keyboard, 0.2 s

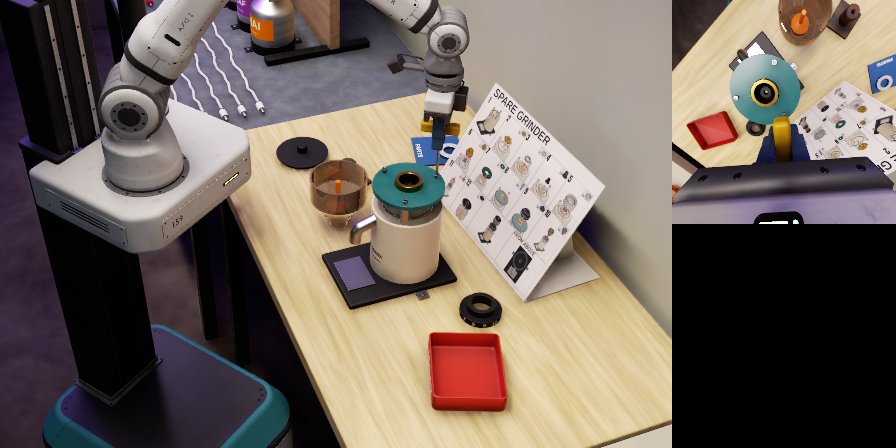R 191 1044 1479, 0 100 0, 24 0 97, 16. Base. Camera 1343, 0 64 76, 100 0 0

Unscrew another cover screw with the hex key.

> r7 e2 x16
